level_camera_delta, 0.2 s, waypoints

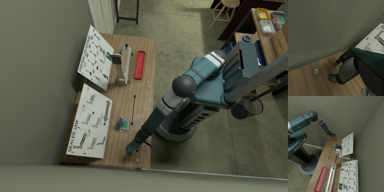R 13 1092 77, 11 97 -23, -91 0 -42, 17, tips 16 24 124, 16 68 125, 7 44 73. Base. Camera 1987, 7 91 40, 100 -7 0

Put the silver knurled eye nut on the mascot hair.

R513507483500496500503t500499500i500503500m500500502 B500500500
